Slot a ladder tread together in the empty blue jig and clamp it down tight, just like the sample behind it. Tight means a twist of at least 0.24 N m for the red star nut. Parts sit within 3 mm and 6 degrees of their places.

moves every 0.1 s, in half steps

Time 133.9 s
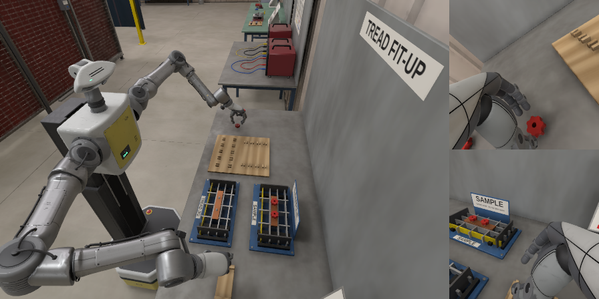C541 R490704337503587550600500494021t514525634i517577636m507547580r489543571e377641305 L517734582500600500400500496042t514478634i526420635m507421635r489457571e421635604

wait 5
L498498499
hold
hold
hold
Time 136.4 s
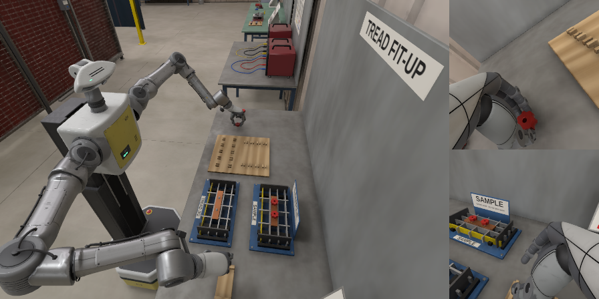C541 R490704337503587550600500494021t514525634i517577636m507547580r489543571e377641305 L516736581500600500400500497025t515469634i525429635m507429635r489456566e421637604

L496422493t501486496r500500497
L492416469500498500500t501485496m499508497r500499497e485456498
L489424441500496502500t501484496i499508498m499509497r500499497
L486448415500494502500t501482494i499509497m499510496r500499497
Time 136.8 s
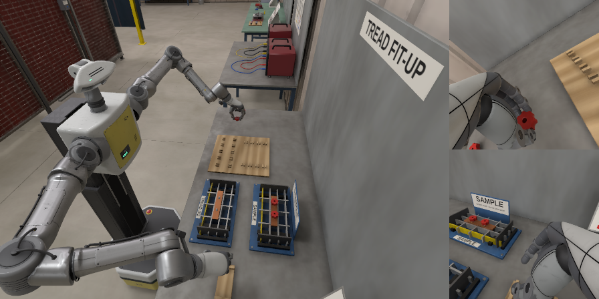C541 R490704337503587550600500494021t514525634i517577636m507547580r489543571e377641305 L515720573500600500400500494024t515469634i526429635m506429635r489455562e417628604

L483476399500494500500t501480494i499510497m500510496r500499498
L482492395500494500500t501480494
L483498393500496500500t501480494r500498499
L482500391500496500500t501480494e556512477
